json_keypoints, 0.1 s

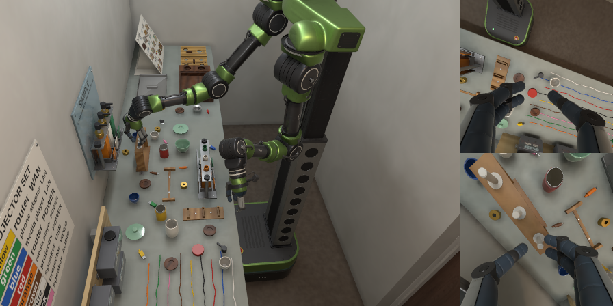R 695 -55 180, -4 3 -100, -86 50 5, 26, tips 0 -22 146, 12 21 147, -12 21 147. L 284 424 276, 0 0 -100, -25 97 0, 36, tips 0 27 145, 12 -26 147, -12 -26 147. Base. Camera 465 1187 1288, -13 -71 -69, -99 12 7
{"right": {"points": [700.1, -58.7, 300.0, 714.7, -67.0, 179.0, 675.2, -43.9, 181.3], "thumb": [0.0, -22.2, 145.6], "index": [11.5, 20.5, 147.0], "middle": [-11.5, 21.1, 146.7]}, "left": {"points": [284.4, 423.6, 395.6, 277.2, 450.7, 275.6, 291.3, 396.7, 275.6], "thumb": [0.0, 26.7, 145.4], "index": [11.5, -25.8, 146.8], "middle": [-11.5, -26.4, 146.5]}, "base": [0.0, 0.0, 0.000]}

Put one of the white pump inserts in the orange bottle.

{"right": {"points": [699.6, -59.6, 287.8, 714.3, -67.9, 166.8, 674.8, -44.8, 169.0], "thumb": [0.0, -21.8, 145.7], "index": [11.5, 20.9, 147.4], "middle": [-11.5, 21.4, 147.1]}, "left": {"points": [284.3, 423.6, 395.7, 277.1, 450.6, 275.7, 291.2, 396.6, 275.6], "index": [11.5, -25.9, 146.8], "middle": [-11.5, -26.0, 146.4]}}
